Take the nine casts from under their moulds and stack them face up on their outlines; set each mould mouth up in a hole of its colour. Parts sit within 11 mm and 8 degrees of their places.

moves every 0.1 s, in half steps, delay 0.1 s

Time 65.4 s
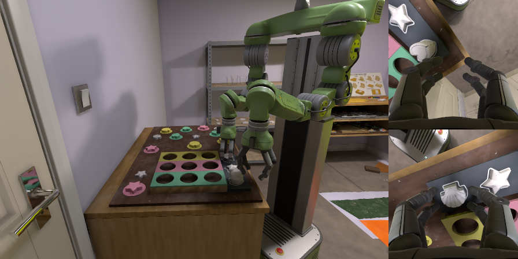C519 R535603454500600500474500404058t519463646i518537647m482537647r482462647e574552520 L549592392500600500581500441041t519529646i518471647m482470647r482529647e611547435

R443448546500494500500
R421472564500494500500
R413488570500494500500
R412496572501494501500
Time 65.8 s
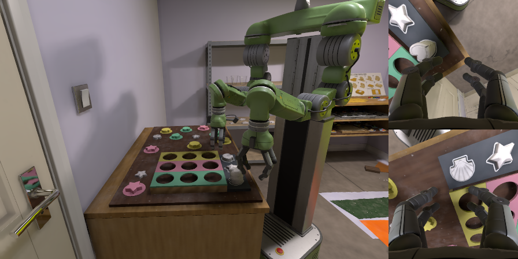C519 R521596465501600499477499403058t519463646i518537647m482537647r482462647e571550522 L549591392500600500581500441041t519529646i518471647m482470647r482529647e611547435

R412498572501492501500
R412500572501492501500
R413498570501494501500
R412498572501494501500
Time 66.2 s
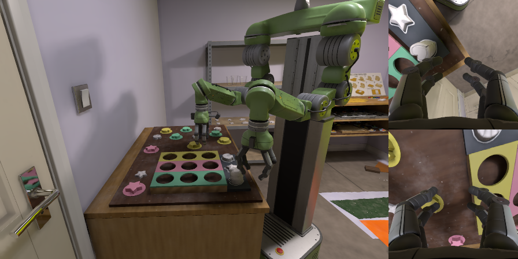C519 R502596480501600500483500402058t519463646i518537647m482537647r482462647e564550522 L549591392500600500581500441041t519529646i518471647m482470647r482529647e611547435

R410498570500494503500
R410500570500494503500
R413500570500492503500
R413498570501492501500
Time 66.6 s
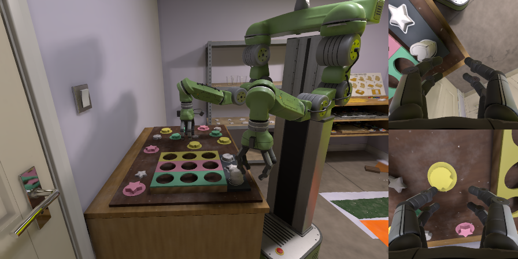C519 R483596495501600499487499401058t519463646i518537647m482537647r482462647e553550523 L549591392500600500581500441041t519529646i518471647m482470647r482529647e611547435

R412498569501494501500
R410498570500494503500
R410498570500494503500
R412498569500494503500
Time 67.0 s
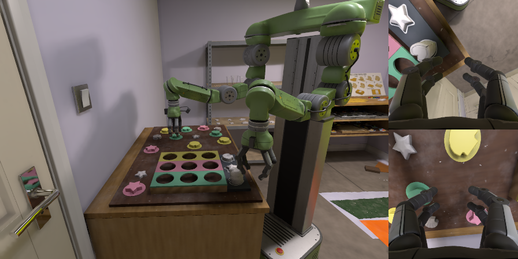C519 R465596509501600499492499400058t519463646i518537647m482537647r482462647e539547526 L549591392500600500581500441041t519529646i518471647m482470647r482529647e611547435

R412496569502494504500
R412498569502492504500
R412498569500492503500
R420506563501494501500
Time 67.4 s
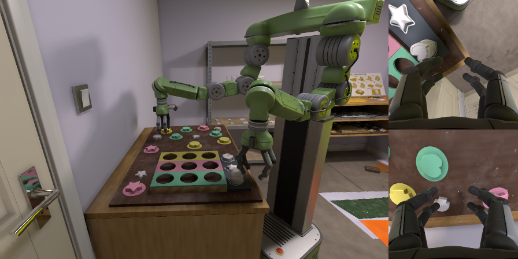C519 R446596524501600499497499400058t519463646i518537647m482537647r482462647e523541530 L549591392500600500581500441041t519529646i518471647m482470647r482529647e611547435

R436520550502496504500
R458524532502496504500
R482516514
R497506500
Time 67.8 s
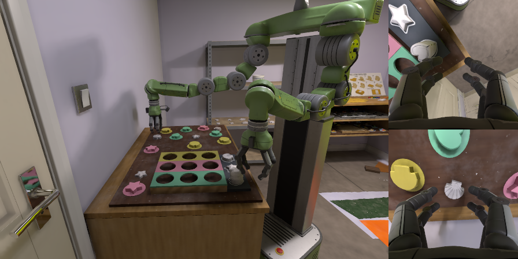C519 R436600532500600500500500400058t519463646i518537647m482537647r482462647e514536534 L548591393500600500581500441041t519529646i518471647m482470647r482529647e611547435

hold
hold
hold
hold
hold
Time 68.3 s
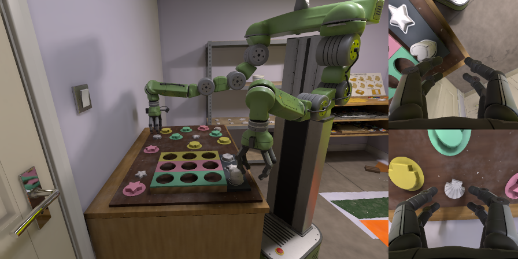C519 R436601532500600500500500400058t519463646i518537647m482537647r482462647e514537533 L549591392500600500581500441041t519529646i518471647m482470647r482529647e611547435

hold
R505496497
hold
hold
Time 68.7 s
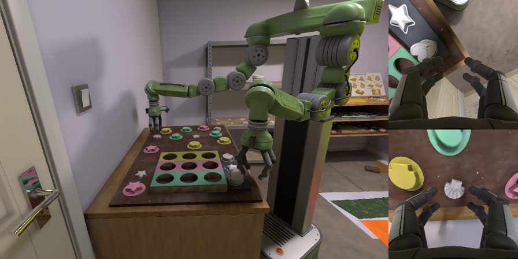C519 R436601531499600500500500400058t519463646i518537647m482537647r482462647e514537533 L549591392500600500581500441041t519529646i518471647m482470647r482529647e611547435

hold
R505516497t500498500i500503500m500502500r500498500
R508534494499502499500
R508542494i500502500
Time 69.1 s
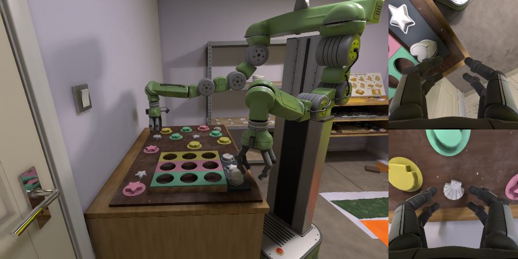C519 R437604531500600500499500400061t519461646i518539647m482538647r482461647e514538533 L549591392500600500581500441041t519529646i518471647m482470647r482529647e611547435

R505534497
R504526498
R503516500
R503506500
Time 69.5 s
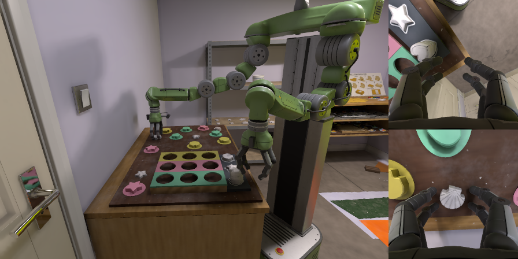C519 R437611530500600499499499400062t519461646i518539647m482539646r482461647e514540533 L549591392500600500581500441041t519529646i518471647m482470647r482529647e611547435

hold
hold
Rt500503500i500497500m500497500r500503500
Rt500508500i500492500m500492500r500508500
Rt500512500i500488500m500488500r500512500
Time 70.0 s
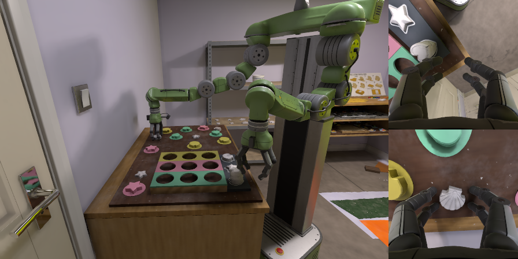C519 R437611530500600499499499400056t519464647i518537647m482536647r482463647e514540533 L549591392500600500581500441041t519529646i518471647m482470647r482529647e611547435

Rt500511500i500488500m500488500r500512500
Rt500503499i500495499m500495499r500505499
Rt500504499i500492498m500492498r500508498
R506492500t500506498i500490497m500488497r500512497
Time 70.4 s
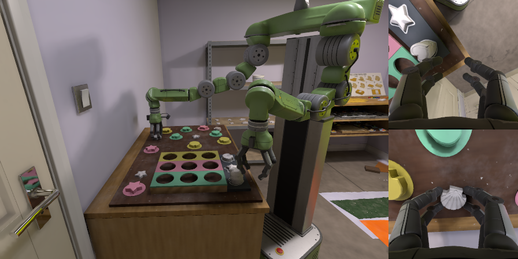C519 R437611530500600499499499400038t519473646i518526646m482528646r482472646e514540533 L549591392500600500581500441041t519529646i518471647m482470647r482529647e611547435

R507462498m500489497r500511497
R514432491r500511497
R539428471500496500500
R568446451501494499500
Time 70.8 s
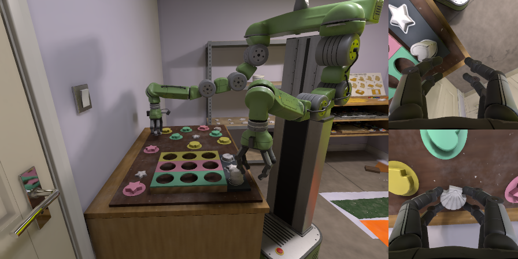C519 R440601528500600499500499400035t519474646i518525646m482527646r482473646e518540532 L549591393500600500581500441041t519529646i518471647m482470647r482529647e611547435

R586470437501492499500
R590486433501490499500
R592498430500490497500
R591500431499490499500
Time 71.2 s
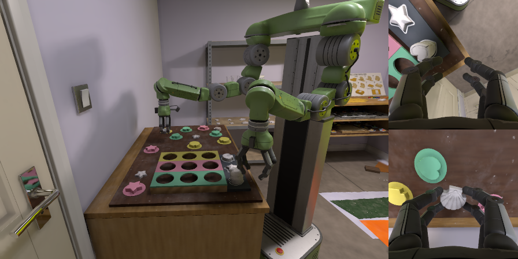C519 R458597514499600500506500400035t519474646i518525646m482527646r482473646e534546527 L549591392500600500581500441041t519529646i518471647m482470647r482529647e611547435

R591502431499492499500
R591500431500492497500
R592500430500490497500
R591500431500490497500
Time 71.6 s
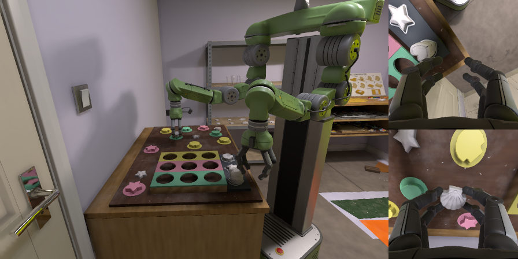C519 R476597500499600500513500401035t519474646i518525646m482527646r482473646e549549524 L549591392500600500581500441041t519529646i518471647m482470647r482529647e611547435

R591500431500490497500
R591500431499492499500
R591502431499492499500
R591502431500490497500
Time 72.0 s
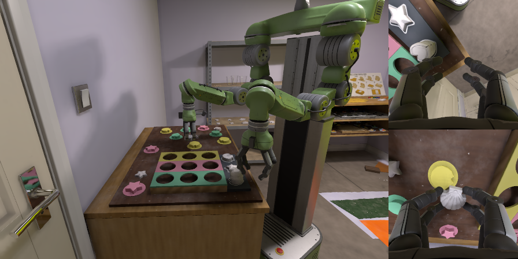C519 R494597486499600500519500402035t519474646i518525646m482527646r482473646e561550523 L549591392500600500581500441041t519529646i518471647m482470647r482529647e611547435

R591500431500490497500
R591500431499490499500
R592500430499492499500
R591500431499492499500
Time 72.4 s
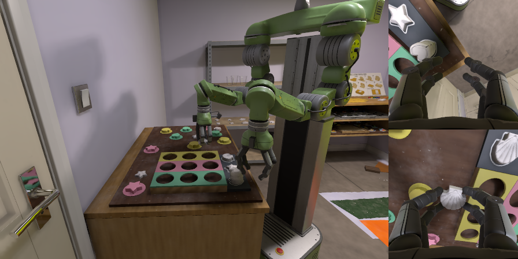C519 R513597471499600501526501403035t519474646i518525646m482527646r482473646e569549522 L549591392500600500581500441041t519529646i518471647m482470647r482529647e611547435

R591500431499490499500
R590500433499490499500
R582502442500492497500
R568500451500494497500
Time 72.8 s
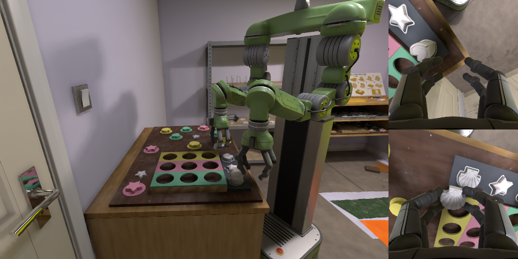C519 R531597457499600501532501405035t519474646i518525646m482527646r482473646e573548520 L549591392500600500581500441041t519529646i518471647m482470647r482529647e611547435

R544500469499496499500
R520500486
hold
R503498500
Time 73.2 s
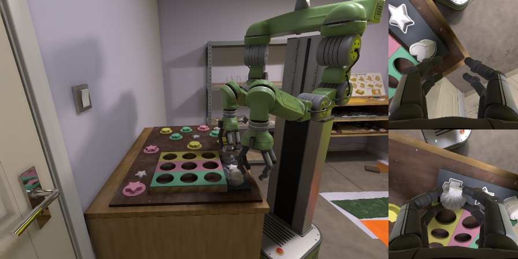C519 R536597453500600500534500406035t519474646i518525646m482527646r482473646e574548519 L549591392500600500581500441041t519529646i518471647m482470647r482529647e611547435

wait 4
R500500503
R499500504
hold
hold
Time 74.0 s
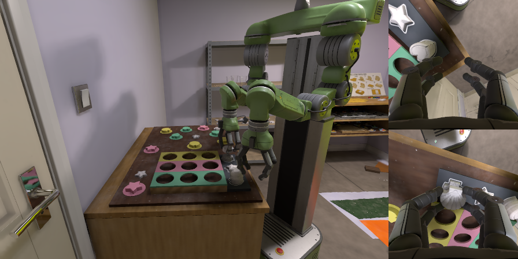C519 R536598453500600500534500406035t519474646i518525646m482527646r482473646e574548519 L549591392500600500581500441041t519529646i518471647m482470647r482529647e611547435

hold
R503510503500502500500
R502522504500504500500
R502526504500504500500
R500520503499504501500e500518500 Le499498499
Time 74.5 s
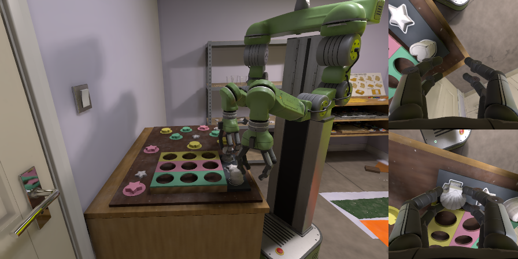C519 R536601453500600500532500405035t519474646i518525646m482527646r482473646e574549520 L549591392500600500581500441041t519529646i518471647m482470647r482529647e611547435

R500516503
R500510503
hold
R501500501
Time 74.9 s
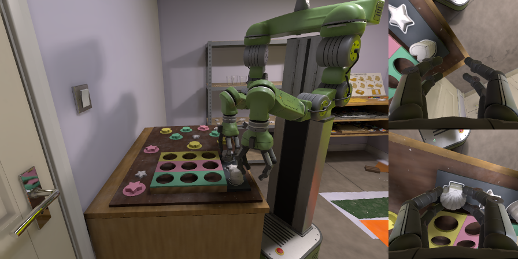C519 R536604454500600500531500405035t519474646i518525646m482527646r482473646e574552520 L549592392500600500581500441041t519529646i518471647m482470647r482529647e611547435

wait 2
Rt500503499i500496499m500495499r500505499
Rt500499500i500499500m500499500r500501500
Ri500501500m500501500r500499500
Rt500498500i500502500m500502500r500499500
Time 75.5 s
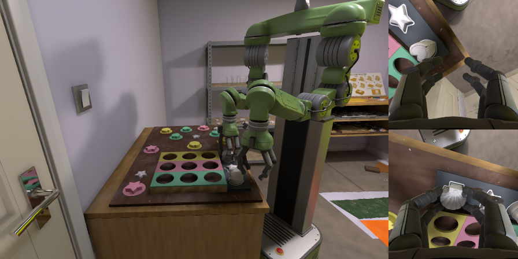C519 R536604453500600500531500405037t519472646i518526646m482528646r482472646e574552520 L549591392500600500581500441041t519529646i518471647m482470647r482529647e611547435

Rt500498500i500503500m500502500r500498500
Rt500497500i500503500m500503500r500497500
Rt500492500i500509500m500508500r500492500
Ri500509500
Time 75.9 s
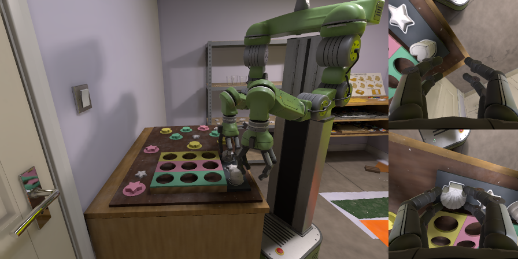C519 R536604454500600500531500405046t519468646i518530646m482532646r482468646e574551520 L549591392500600500581500441041t519529646i518471647m482470647r482529647e611547435

Rm500506500r500494500
Rt500497500
hold
Rt500499501i500501501
R501494501 L487498512
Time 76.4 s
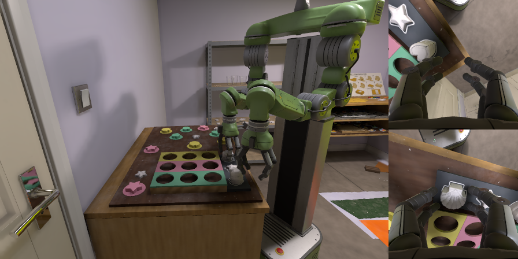C519 R536604454500600500531500405058t519462646i518537646m482537646r482463646e574552520 L549591392500600500581500441041t519529646i518471647m482470647r482529647e611547435

R501482501 L462498528500498500500
R501472501 L440498543
R500466503 L425498554500496500500
R500464503 L420498557500496500500
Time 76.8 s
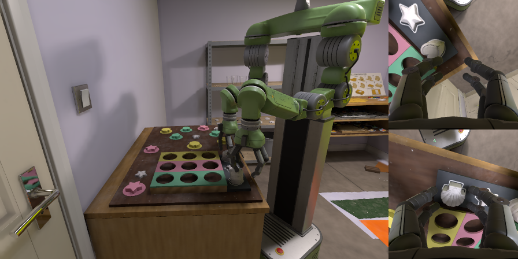C519 R536600453500600500531500405059t519462647i518538647m482537646r482463646e574549520 L540591398500600500581500442041t519529646i518471647m482470647r482529647e604545435

R501466501 L420498557499496501500
R501470501 L428498551499496501500
R501474501501500499500 L440498543
R501480501 L461496529500498503500
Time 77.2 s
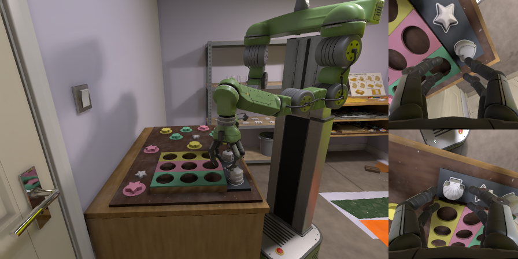C519 R536593454500600500531500405059t519462647i518538647m482537646r482463646e574546519 L524591409501600500583499444041t519529646i518471647m482470647r482529647e593541437

L484498515
hold
hold
hold
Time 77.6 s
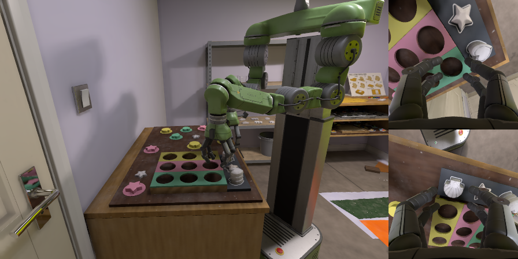C519 R536592454500600500531500405059t519462647i518538647m482537646r482463646e574545519 L520591412500600500583500445041t519529646i518471647m482470647r482529647e592541437

B502502501
R501498501 B508510505
B516522510
B524534516
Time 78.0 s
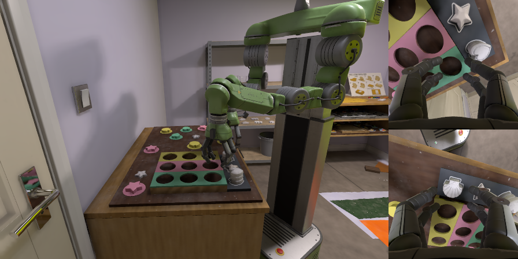C519 R536591451500600500532499405059t519462647i518538647m482537646r482463646e573545513 L520591409500600499584500445041t519529646i518471647m482470647r482529647e593541432

B530543520
B535549523
B537551524
B536551524
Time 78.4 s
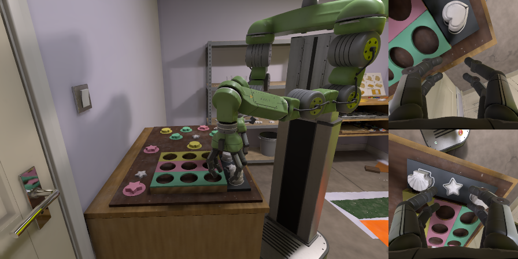C519 R539592421500600500537500407059t519462647i518538647m482537646r482463646e572545485 L526592379500600500587500451041t519529646i518471647m482470647r482529647e597541406

B533546522
B528539518
B521530514
B513519509
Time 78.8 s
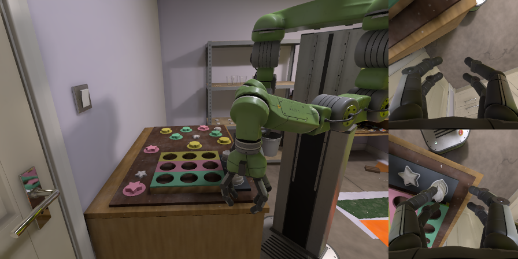C519 R544592393500600501543501410059t519462647i518538647m482537646r482463646e573545462 L534592350500600500590500456041t519529646i518471647m482470647r482529647e603541384

B505508504
hold
hold
hold
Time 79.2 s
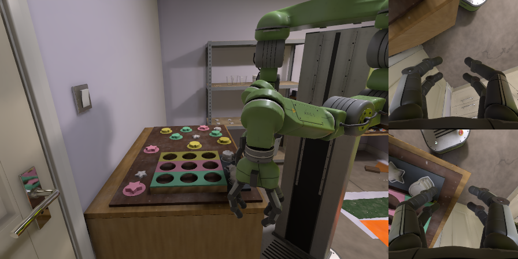C519 R546591389500600500544500410059t519462647i518538647m482537646r482463646e574545460 L536591346500600500590500457041t519529646i518471647m482470647r482529647e604541381

hold
hold
hold
hold
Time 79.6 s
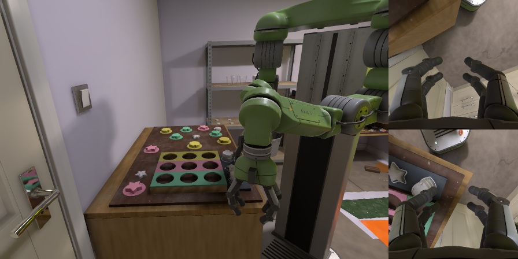C519 R545591389500600500544500410059t519462647i518538647m482537646r482463646e574545459 L535592346500600500590500457041t519529646i518471647m482470647r482529647e603541381

L502496504
hold
Rt499501500i500499500
R481500507500504500500t499505500i500495500m500495501r500505501
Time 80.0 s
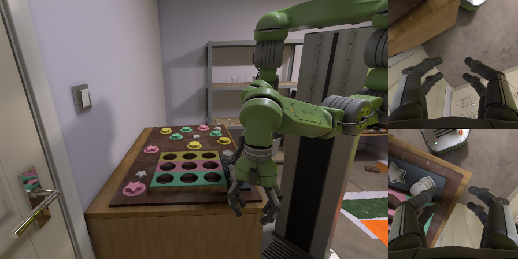C519 R546591390500600500544500410059t519462647i518538647m482537646r482463646e574545459 L535591346500600500590500457041t519529646i518471647m482470647r482529647e603541381

R450500517500510500500t500505500r500505501
R424500528500514500500t500505500i500495500m500495500r500505500
R410498535500516500500t500503499i500496499m500497499r500504499
R403498537500516500500t500507499i500490498m500491498r500509498
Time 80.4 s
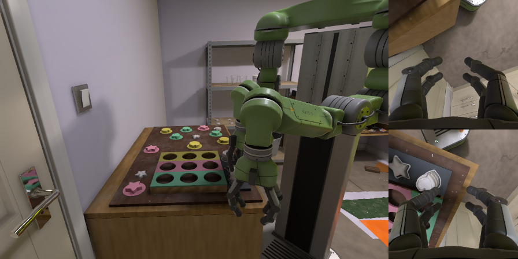C519 R534592393501600500537500407049t518468647i518533647m482532647r482467647e570545459 L535591346500600500590500457041t519529646i518471647m482470647r482529647e603541381

R403498537500518503500t500502500i500497500m500497500r500503500
R403498537500518503500t500499501i500501501m500501501r500499501
R403498534500518503500i500504501
R403500534500518503500r500498500
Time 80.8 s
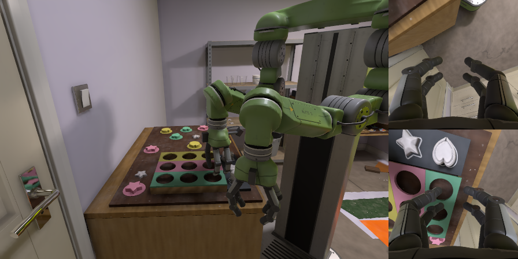C519 R513591401501600500525500403043t518470647i518529647m482529647r482471647e562544457 L535591346500600500590500457041t519529646i518471647m482470647r482529647e604541381

R403498534500518503500m500501500
R403498537499516501500
R404498535499516501500
R404498535501518501500
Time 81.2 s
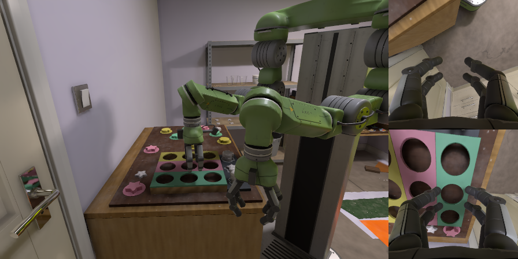C519 R493592408501600499513499401045t518469647i518531647m482531647r482470647e551543454 L535591346500600500590500457041t519529646i518471647m482470647r482529647e604541381

R403496534501518501500
R403496534500518503500
R401498535500518503500
R404498535500518503500
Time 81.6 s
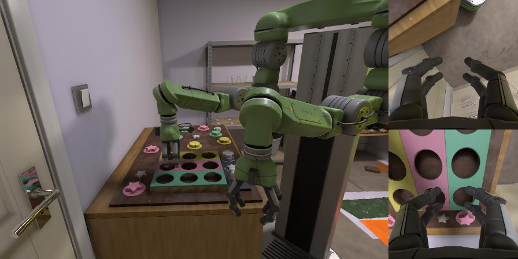C519 R472592415501600500500500400045t518469647i518531647m482531647r482470647e536539453 L535591346500600500590500457041t519529646i518471647m482470647r482529647e604541381

R403498534500518503500
R404502532500518503500
R407508532499516504500
R425524527499514504500
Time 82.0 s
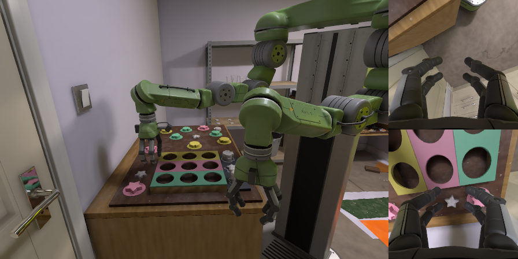C519 R451592423502600500487500401045t518469647i518531647m482531647r482469647e520532452 L535591346500600500590500457041t519529646i518471647m482470647r482529647e604541381

R453544517500508503500
R479544505500504503500
R496526499
R503508497
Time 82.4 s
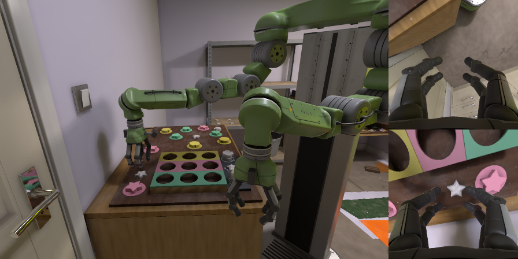C519 R441600426501600500481500402045t518469647i518531647m482531647r482469647e514531452 L535591346500600500590500457041t519529646i518471647m482470647r482529647e604541381

hold
hold
hold
hold
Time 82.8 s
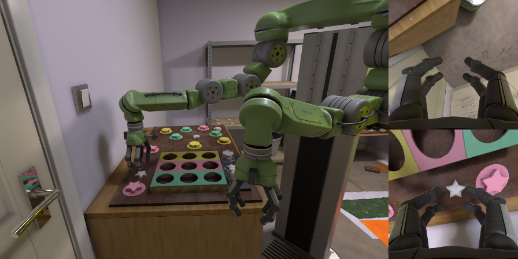C519 R441601426500600500481500402045t518469647i518531647m482531647r482469647e514532452 L535591346500600500590500457041t519529646i518471647m482470647r482529647e604541381

hold
R507498498
R507496498
hold
hold
